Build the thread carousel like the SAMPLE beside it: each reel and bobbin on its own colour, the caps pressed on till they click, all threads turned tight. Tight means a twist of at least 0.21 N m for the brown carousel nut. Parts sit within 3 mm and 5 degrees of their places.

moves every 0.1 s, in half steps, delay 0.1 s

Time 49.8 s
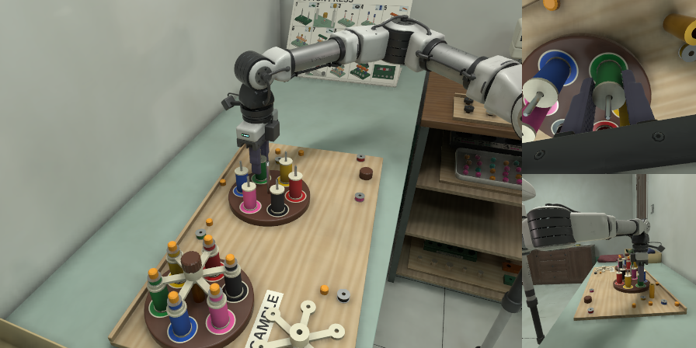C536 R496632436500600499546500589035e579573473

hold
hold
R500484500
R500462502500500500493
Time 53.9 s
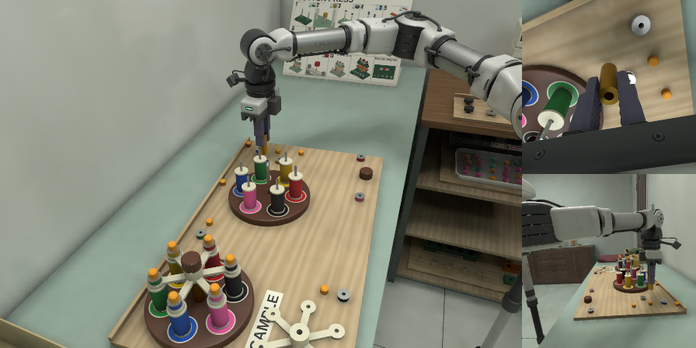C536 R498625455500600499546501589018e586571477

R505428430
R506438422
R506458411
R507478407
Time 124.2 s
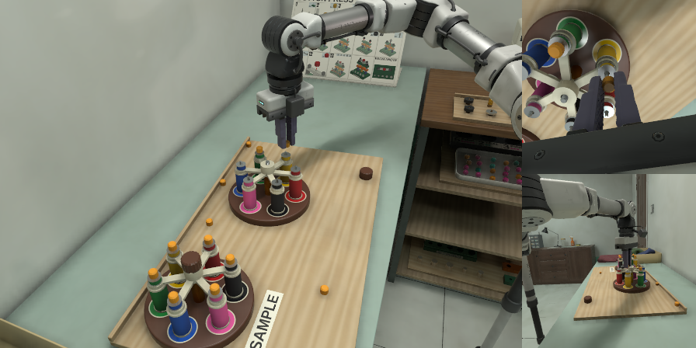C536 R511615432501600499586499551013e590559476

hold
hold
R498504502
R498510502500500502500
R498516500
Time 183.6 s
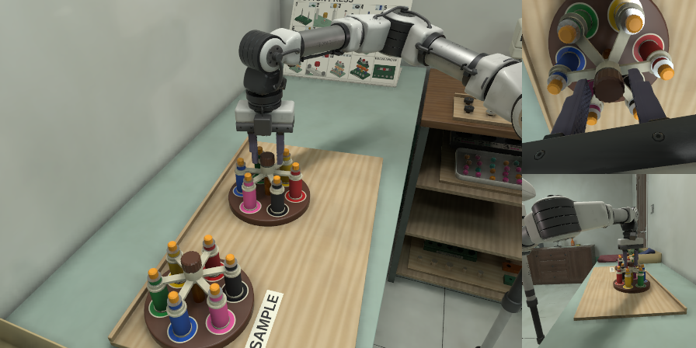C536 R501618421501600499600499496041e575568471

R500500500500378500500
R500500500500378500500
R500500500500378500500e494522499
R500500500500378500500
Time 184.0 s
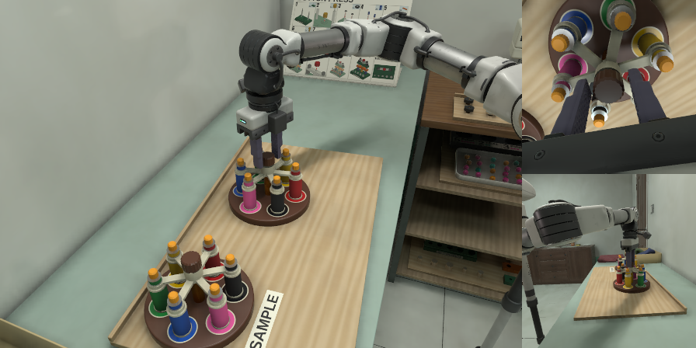C536 R501618421500600499567500574041e575571471

R500500500500380500500
R500500500500390500500
R500500498500410500500
R500500500500440500460
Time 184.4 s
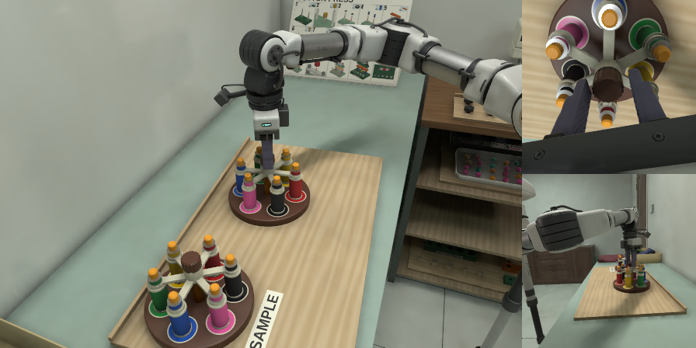C536 R501618421500600499489501599041e575574471

R500500500500472500500
hold
hold
hold
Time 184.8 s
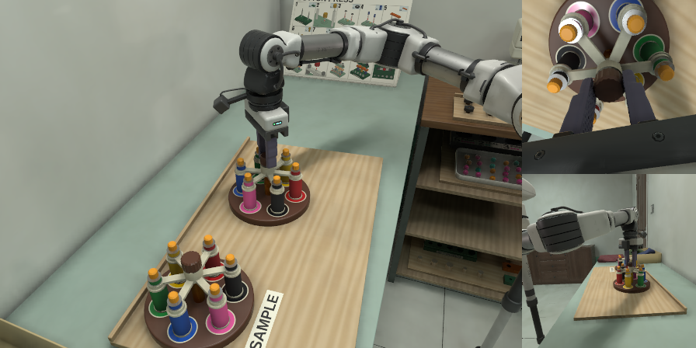C536 R501618421500600499462501592029e574575471

hold
R500500500500516500500
R500500500500542500500
R500500500500572500500
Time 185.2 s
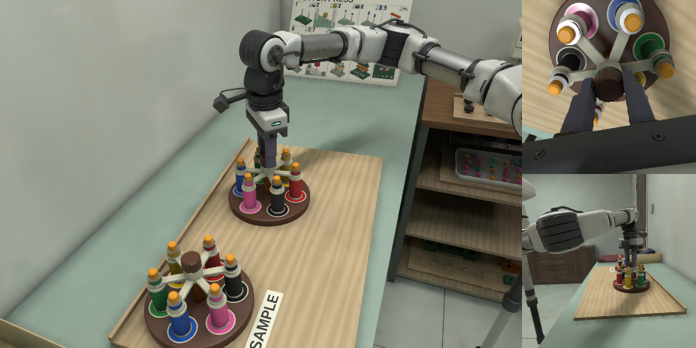C536 R501618421500600499470501595029e574575471

R498500500500600500500
R498500500500616500500
R500500502500620500500
R500500502500620500500
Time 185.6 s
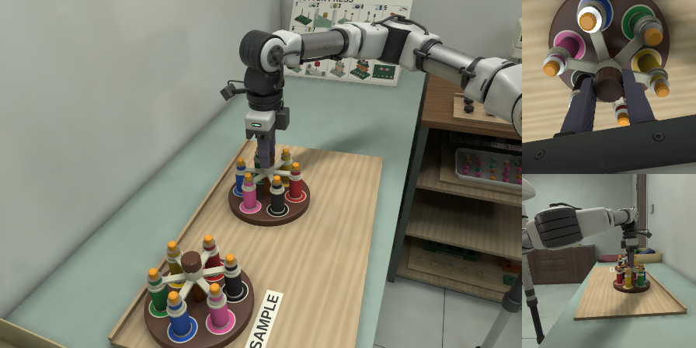C536 R501618421500600499541501591029e575573471

R500500502500622498500e500492498
R500500500500622498500
R500500502500622500500
R500500502500622500500
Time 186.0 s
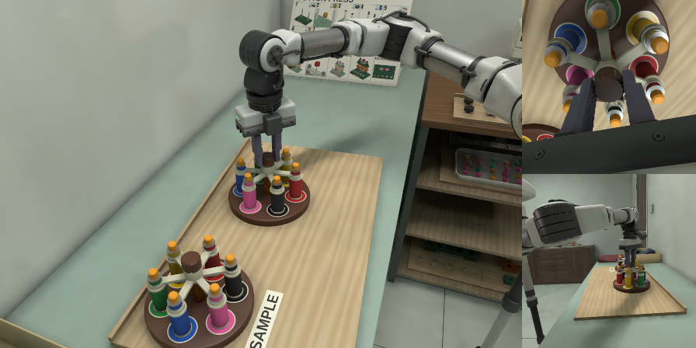C536 R501618421500600499596500527029e575570471

R500500502500622498500
R500500502500622498500e500488498
R500500502500622498500
R500500502500622498500
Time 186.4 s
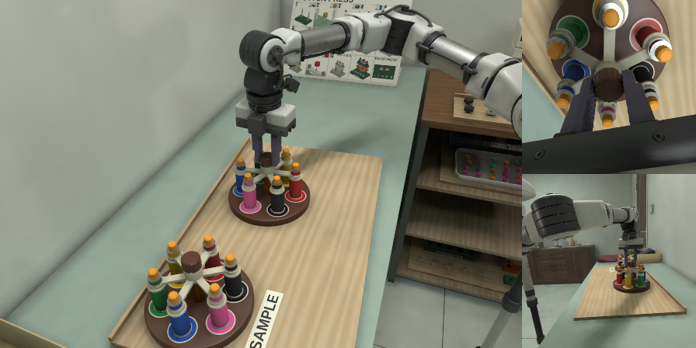C536 R500618421500600499582499443029e576567471

R500500502500622498500
R500500502500622498500
R500500502500622498500
R500500502500622498500e502488498
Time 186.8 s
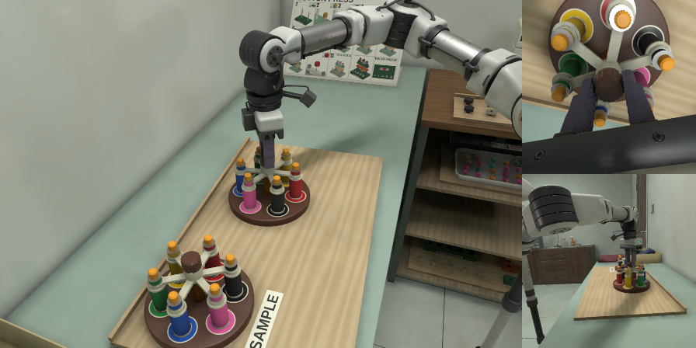C536 R500618421500600500508500400029e576563470

R500500502500622498500
R500500500500622500500
R500500500500622500500
R500502500500620500500
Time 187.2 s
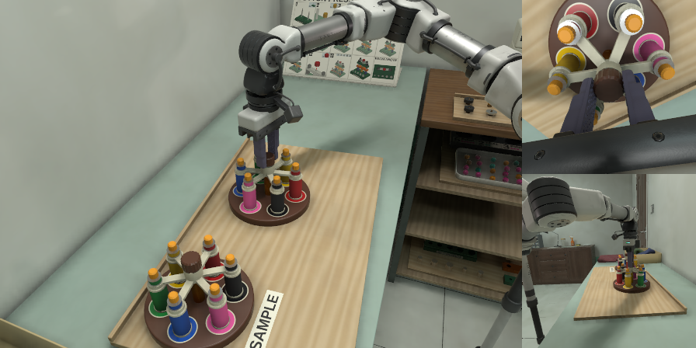C536 R500618421500600499428500430029e577559469

R500502502500620500500
R500502502500622500500
R500502500500622500500
R500502500500610500500
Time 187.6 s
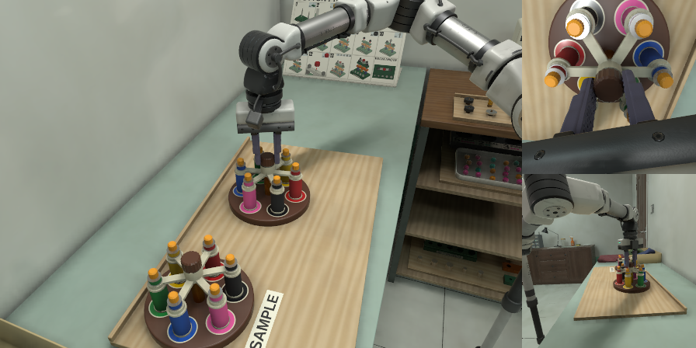C536 R501618421500600499401501511029e578553468

R500502500500590500500
R500500500500560500500e501490496
R500500500500528500500
hold
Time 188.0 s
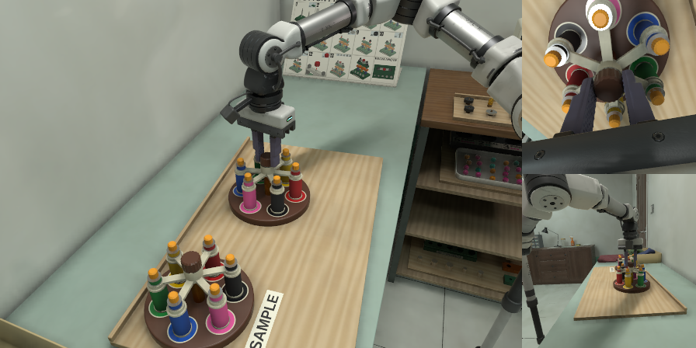C536 R501618421500600499422501562029e578548466

hold
R500500500500500500512
hold
hold
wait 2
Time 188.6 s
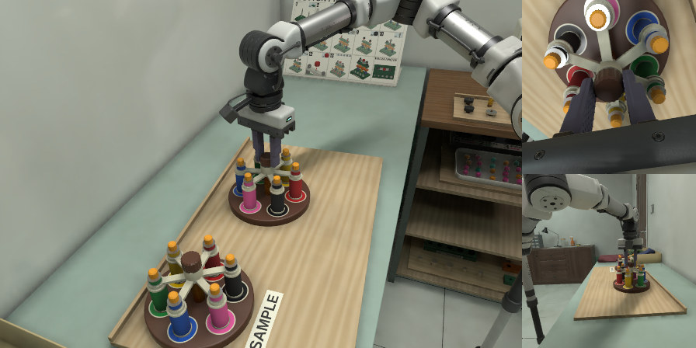C536 R501618421500600499422501563037e578548466

hold
R500500500500496500500
R500500500500472500500
R500500500500442500500
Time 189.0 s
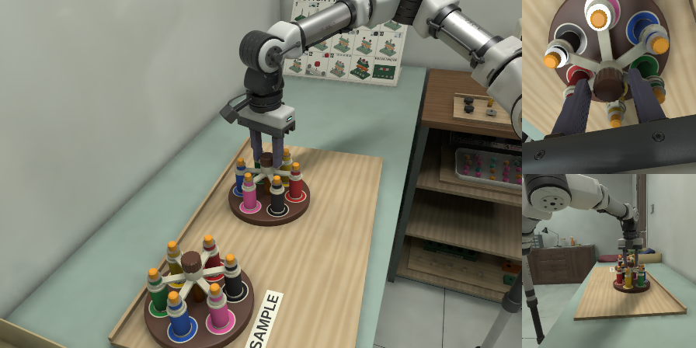C536 R501618421500600499420501560041e578548466

R500502502500412500500
R500502502500392500500
R500500500500382500500
R500500500500378500500
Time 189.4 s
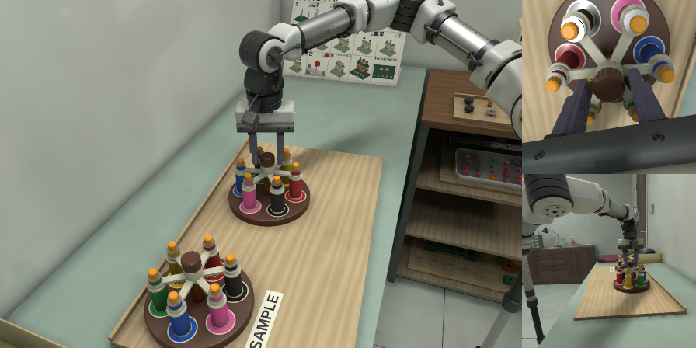C536 R501618421500600499400500498041e578552468

R500500498500378500500
R500500500500378500500
R500500500500378500500
R498500500500380500500
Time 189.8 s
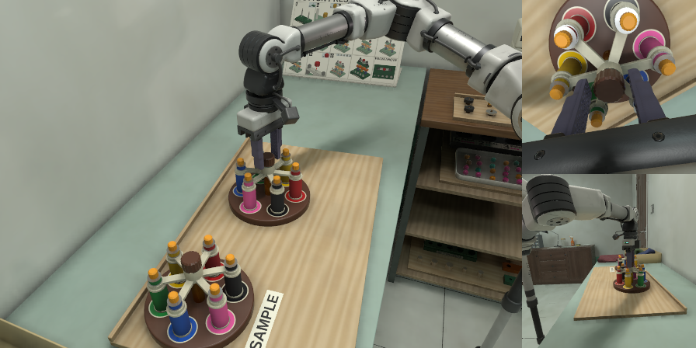C536 R501618421501600499438500422041e577558469

R500500500498380500500
R500500500498378500500
R500500500500378500500
R500500500500378500500
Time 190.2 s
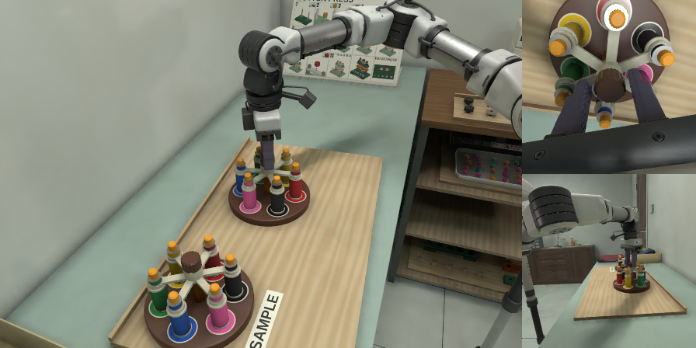C536 R501618421501600499521499402041e577563470

R500500500500378500500
R500500500500378500500
R500500498500380500500
R500500500498380500500
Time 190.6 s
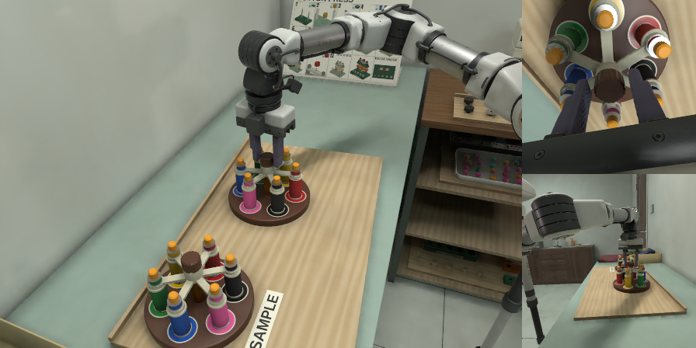C536 R501618421501600500589499454041e576566471

R500500500498378500500
R500500500500378500500
R500500500500378500500
R500500500500378500500
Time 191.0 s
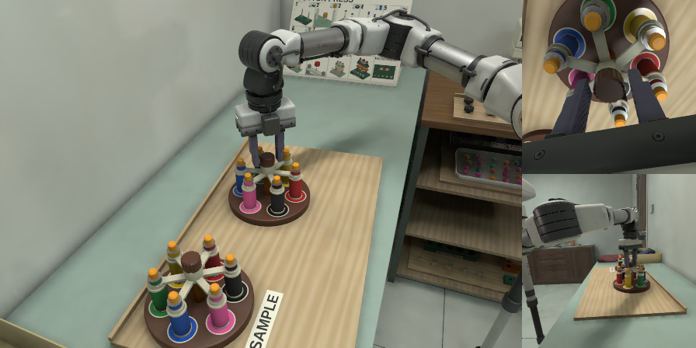C536 R501618421501600499592500539041e575570471

R500500500500378500500
R500500500500378500500
R500500500500380500500
R500500500500382500500
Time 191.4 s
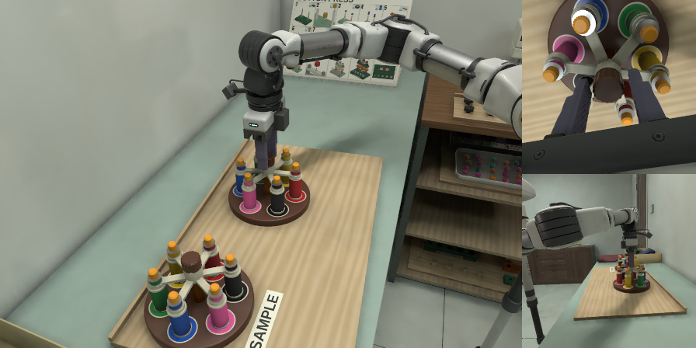C536 R501618421501600499529500596041e575572471

R500500500500400500500e498516500
R500500500500424500460
R500500500500456500500
R500500500
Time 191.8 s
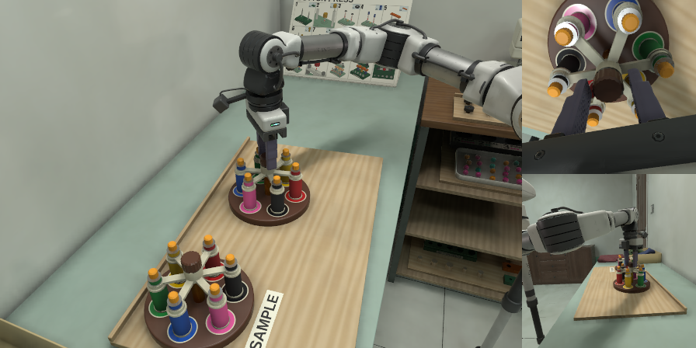C536 R501618421500600499465501594041e574575471

hold
hold
hold
R500500500500506500500
R500500500500528500500
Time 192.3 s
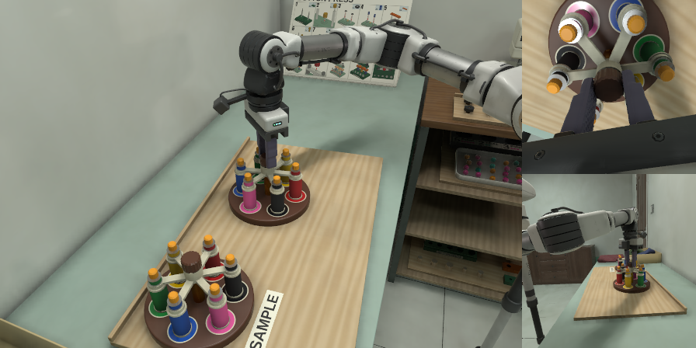C536 R501618421501600499462501592028e574575471

R500500500500556500500
R500500500500588500500
R500500500500610500500
R500500500500618500500
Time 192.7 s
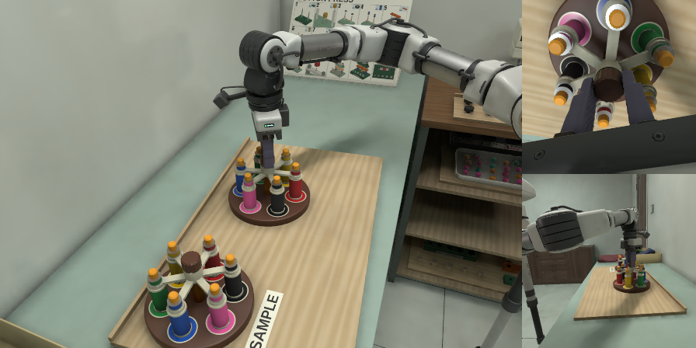C536 R501618421500600499499501600028e575574471

R500500502500620500500e500496500
R500500502500622500500
R500500502500622500500
R500500500500622500500
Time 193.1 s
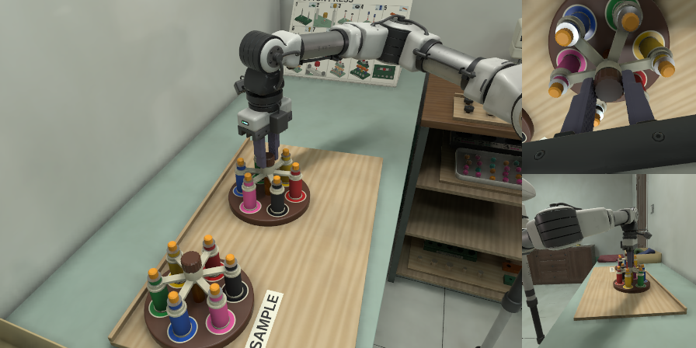C536 R501618421500600499575500566028e575572471

R500502500500622500500
R500502502500622500500
R500502502500622500500
R500502502500622500500
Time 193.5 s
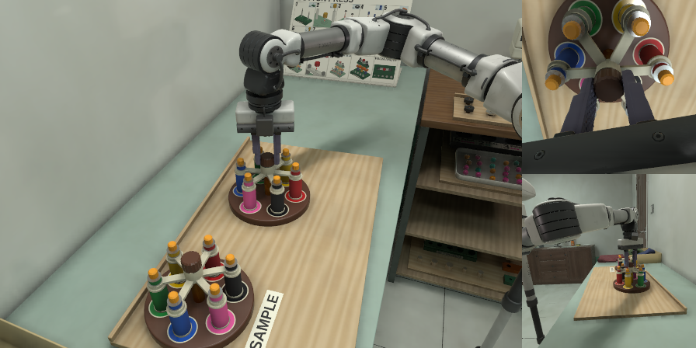C536 R501618421500600499599500484028e575569471

R500502502500622500500
R500502502500620500500
R500502502500620500500
R500502502500622498500e502488498
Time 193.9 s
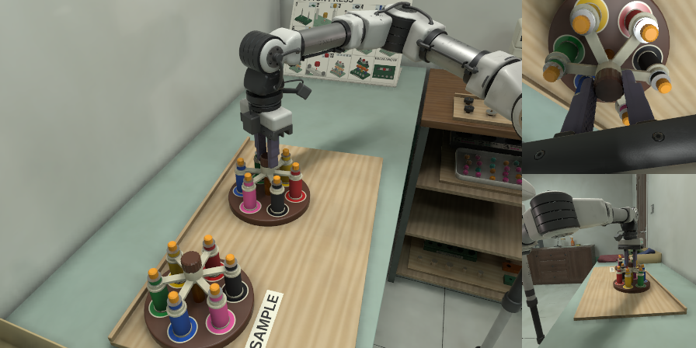C536 R500618421500600499551499414028e576565471

R500502502500622498500
R500502500500622500500
R500502500500622500500
R500502502500622500500
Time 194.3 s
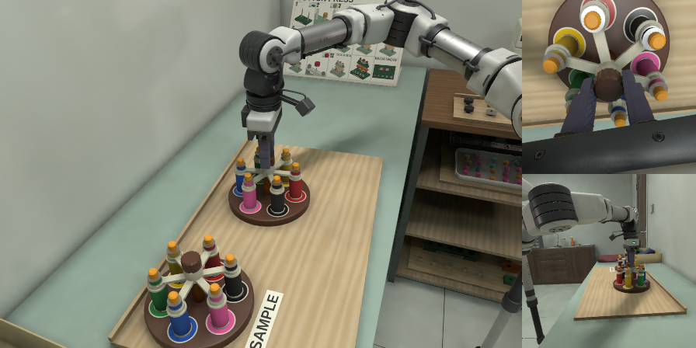C536 R500618421500600499466500406028e577561470

R500502502500622500500
R500502500500622500500
R500502500500622500500e503478493
R500502500500622500500
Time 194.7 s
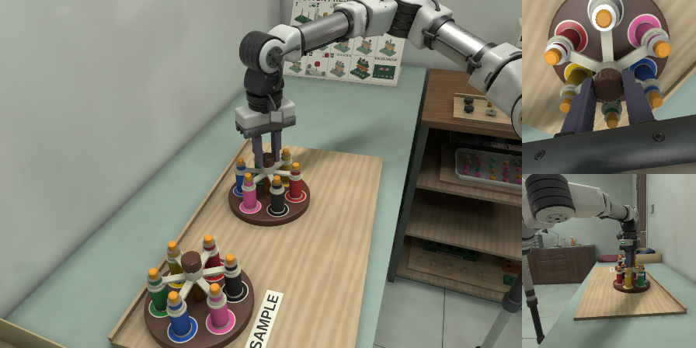C536 R501618421500600499406500467028e577555469

R500502500500618500500
R500502500500600500500
R500502500500576500500
R500502500500542500500
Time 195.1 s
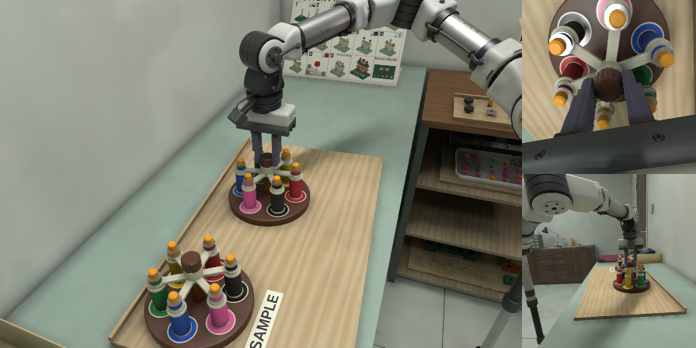C536 R501618421500600499411501546028e578550467

R500502500500516500500
hold
hold
R500502500500498500513
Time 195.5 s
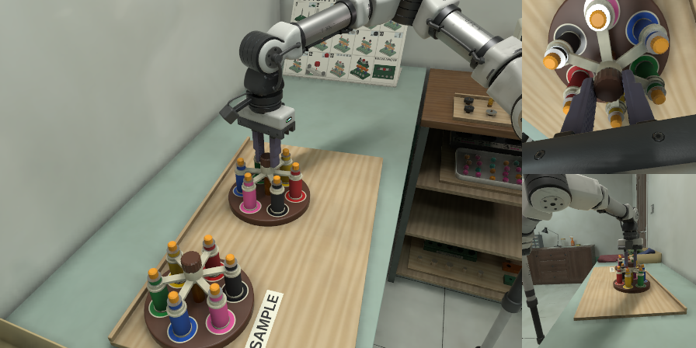C536 R501618421500600499422501563028e578548466

hold
hold
hold
hold
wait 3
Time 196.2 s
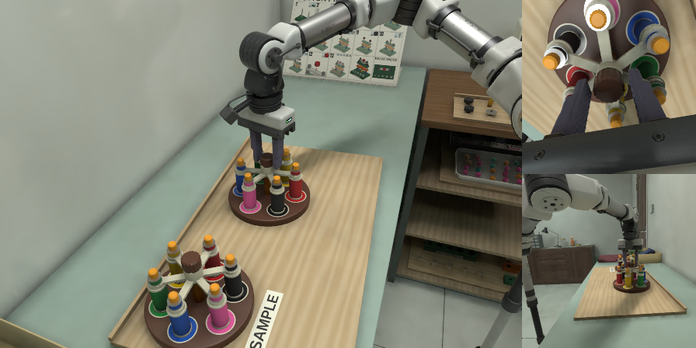C536 R501618421500600499422501563041e578548466

R500498500500496500500
R500498500500472500500
R500500500500444500500
R500502500500412500500
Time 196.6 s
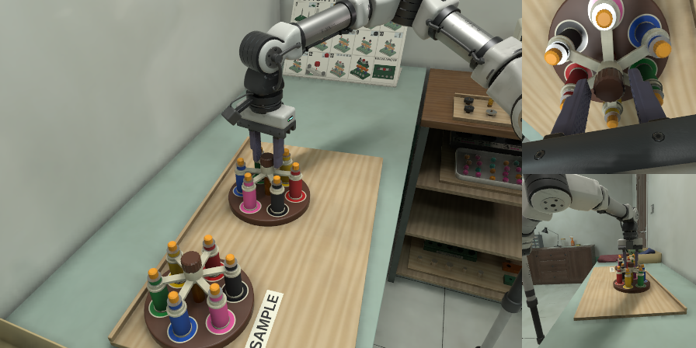C536 R501618421500600499414501551041e578549467

R500500500500390500500
R498500500500380500500e496534511
R500500502500380500500
R500500500500380500500
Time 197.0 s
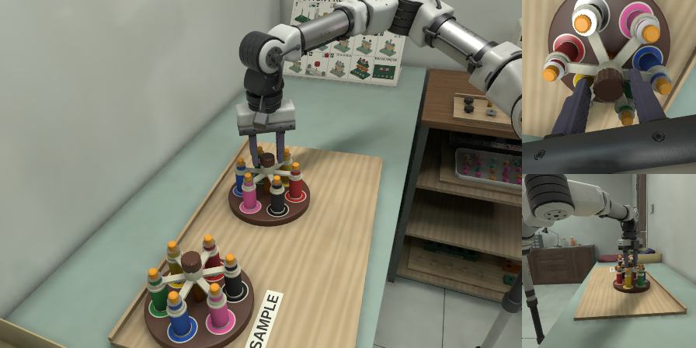C536 R500618421500600499403500476041e578554468

R500500500500378500500
R500500500500378500500
R500500500500378500500
R500500500500378500500
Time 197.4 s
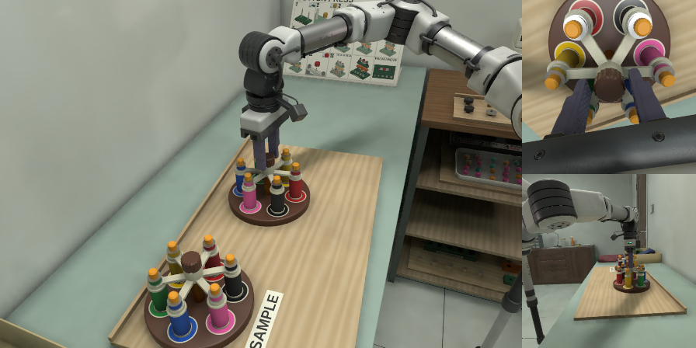C536 R501618421501600499457500410041e577560470

R500500500500378500500
R500500500500380500500
R500500500498380500500
R500500500498378500500
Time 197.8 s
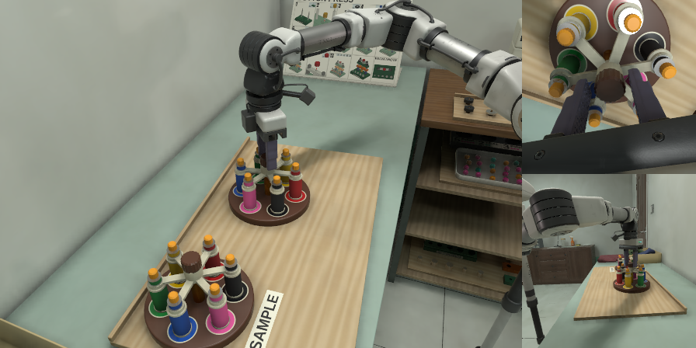C536 R501618421500600500542499409041e576564470

R500500500500378500500
R500500500500378500500
R500500500500378500500
R500500500500380500500
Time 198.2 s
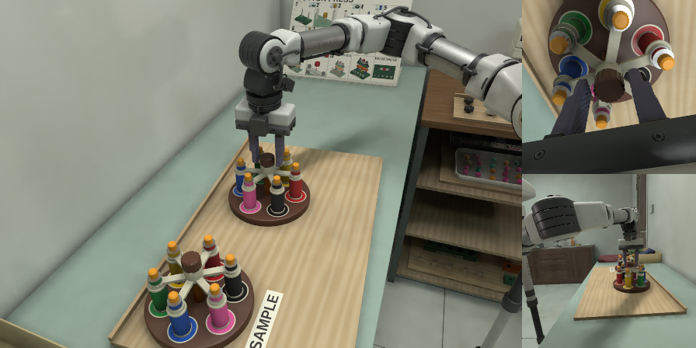C536 R501618421501600499597499475041e576568471

R500500498500382500500
R500500498500400500500
R500500500500424500460
R500500500500456500500
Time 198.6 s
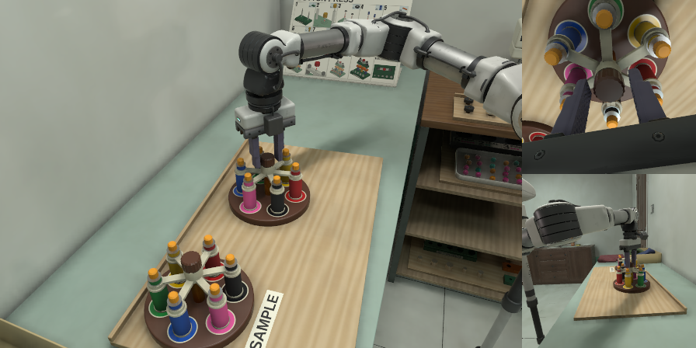C536 R501618421501600499587500549041e575570471

hold
hold
hold
hold
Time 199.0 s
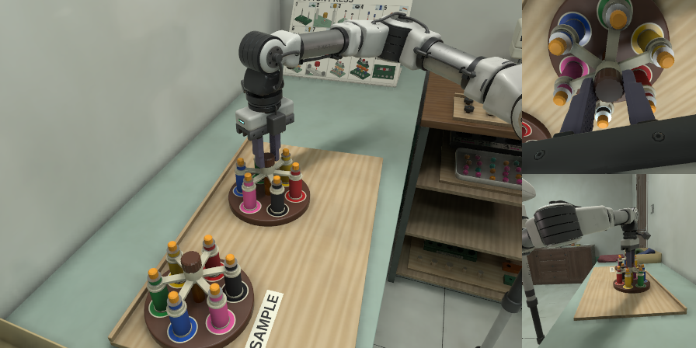C536 R501618421501600499580500560029e575571471

R500500500500504500500
R500500500500528500500e500504500
R500502500500556500500
R500502500500586500500
R500502500500606500500
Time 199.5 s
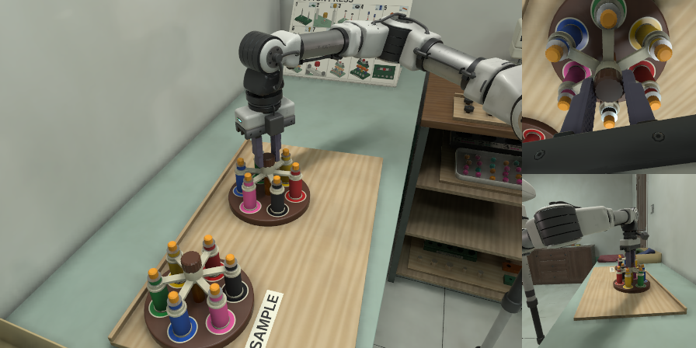C536 R501618421501600499590500543029e575571471

R500502500500616500500
R500502500500620500500
R500502500500620500500e502488500
R500502500500620500500
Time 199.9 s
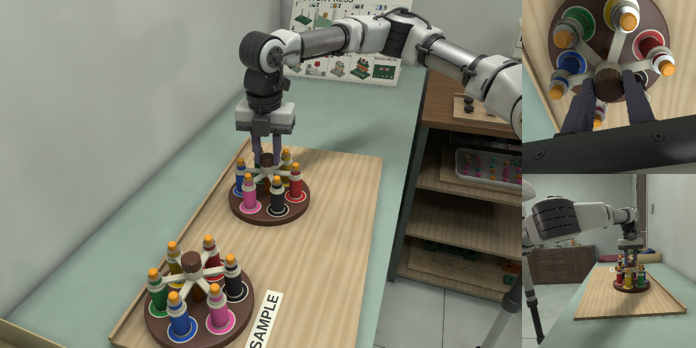C536 R501618421500600499594499465029e576568471

R500502500500620500500
R500502500500620500500
R500502500500620500500
R500502500500620500500e502486498
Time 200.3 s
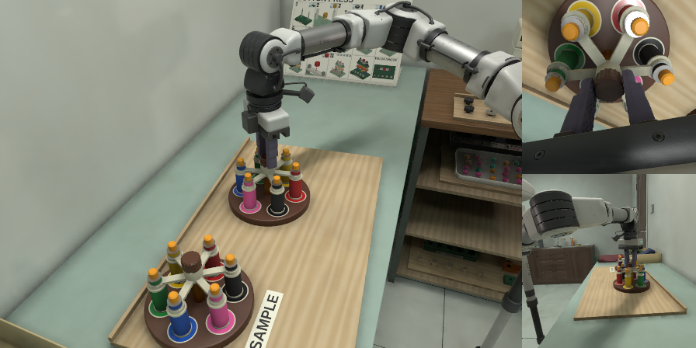C536 R501618421500600499534499406029e576564471

R500502500500620498500
R500502500500620498500
R500502500500620500500
R500502502500620500500
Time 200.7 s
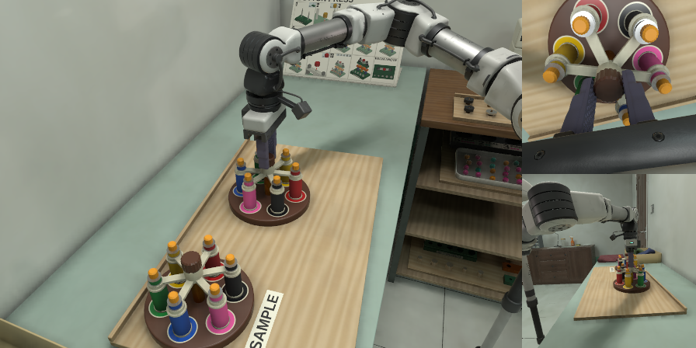C536 R501618421500600499450499413029e577561470

R500502502500622500500
R500500502500620498500e501480494
R500500502500604500500
R500500502500582500500
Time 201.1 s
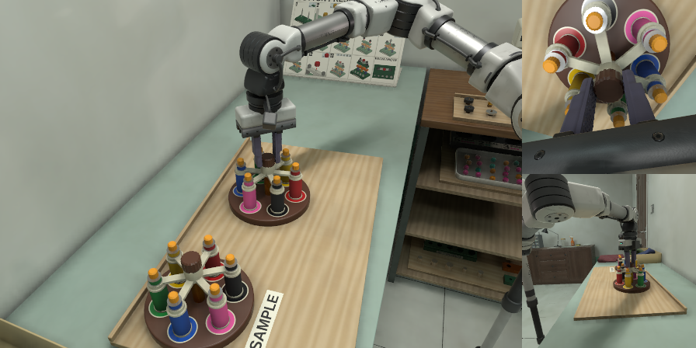C536 R501618421500600499402500479029e578556469

R500500502500554500500
R500500500500534498500
R500500500500518498500
hold
